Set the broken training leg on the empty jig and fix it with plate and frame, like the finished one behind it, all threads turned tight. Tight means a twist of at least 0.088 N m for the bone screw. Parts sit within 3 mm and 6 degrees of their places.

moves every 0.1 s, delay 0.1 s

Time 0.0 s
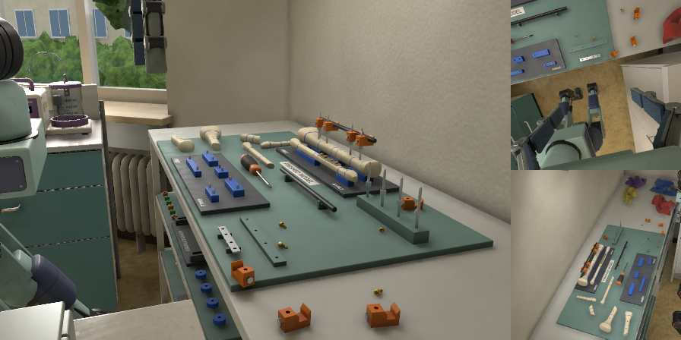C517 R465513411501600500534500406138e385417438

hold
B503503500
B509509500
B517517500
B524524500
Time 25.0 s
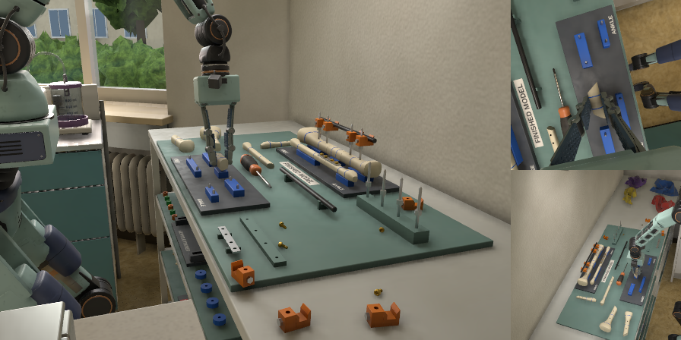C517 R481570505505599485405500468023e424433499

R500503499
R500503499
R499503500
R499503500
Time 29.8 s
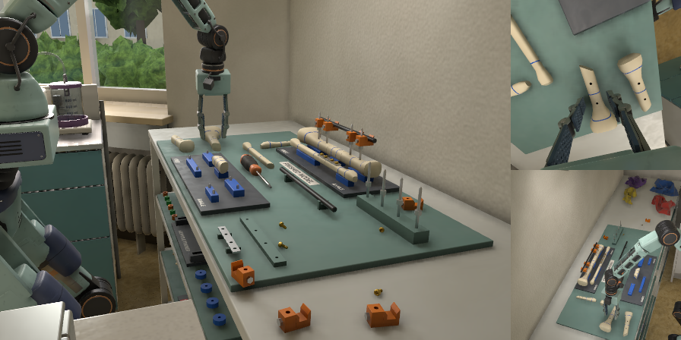C517 R468575589496599516402499479050e429449526

R501507500
hold
hold
R500500500500500500464
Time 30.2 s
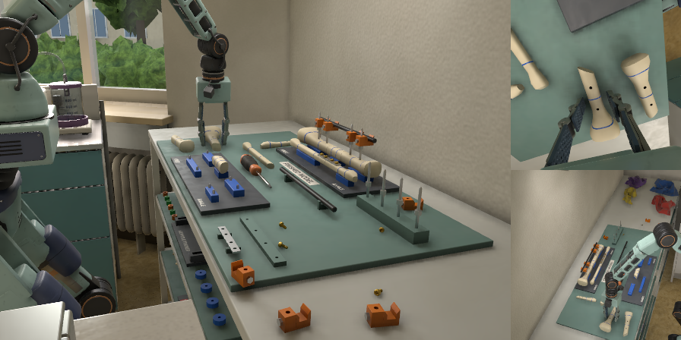C517 R468579589496599516402499479050e430451528

hold
hold
hold
hold
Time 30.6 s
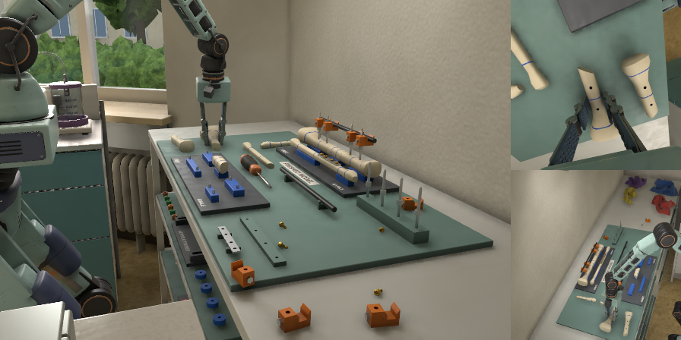C517 R468579589496599516402499479026e430451528

hold
hold
hold
R500491499
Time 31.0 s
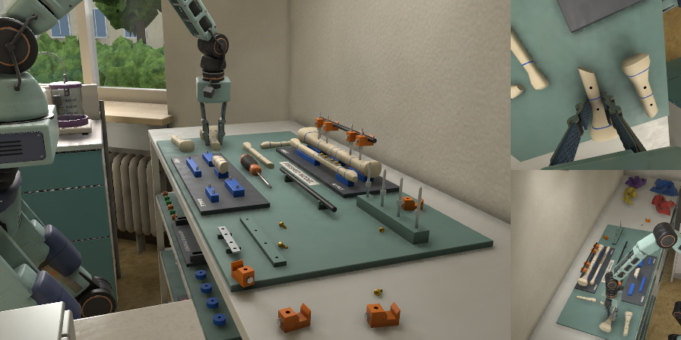C517 R468579589496599516402500479026e430451528

R500482495
R501475481500499500500
R502474465e495477470
R504478453500498500500
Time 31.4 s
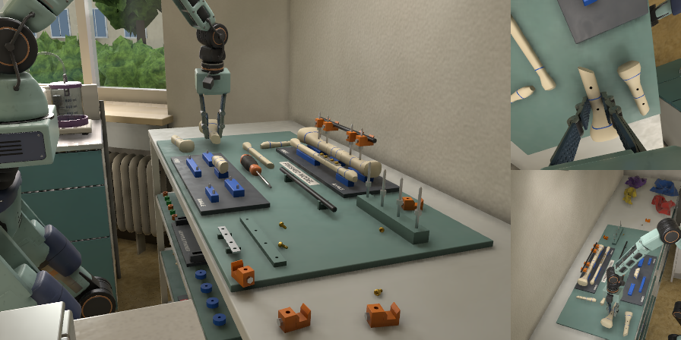C517 R469571584496599516402500478026e428446524

R504484444500497500500
R503489441500496501500
R503491442500496501500
R504492441499496501500
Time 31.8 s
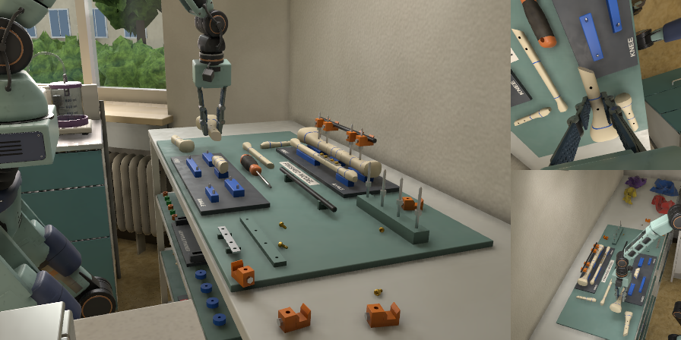C517 R471565559496599516403500474026e425436508

R504493442499497500500
R503498449500497500500
R503502455
R503506471
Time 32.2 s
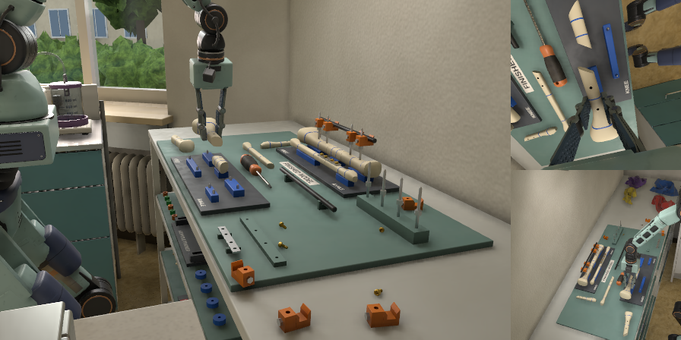C517 R473563535496599516405501469026e422431495

R501508485
R500506494499499500500
hold
hold
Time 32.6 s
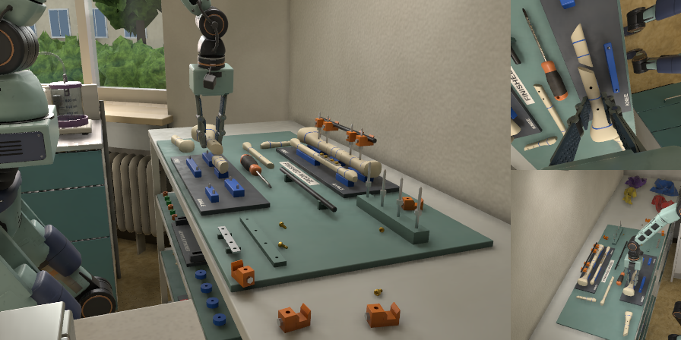C517 R473565529495599516405500468026e423431492

hold
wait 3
R500501499
R500503499
R500504499
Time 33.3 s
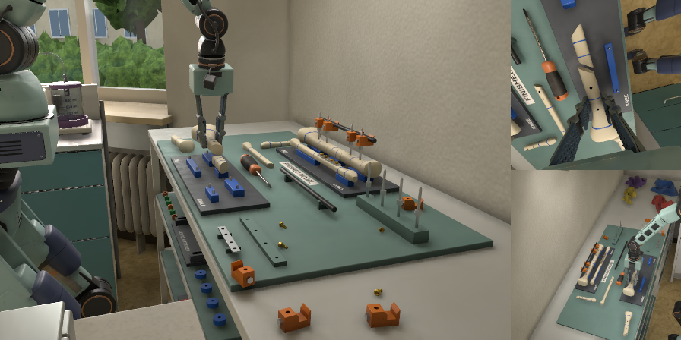C517 R473566529495599515405500468026e423431492

R500504499501501501500
R500504499
R500504499501500500500
R500504499
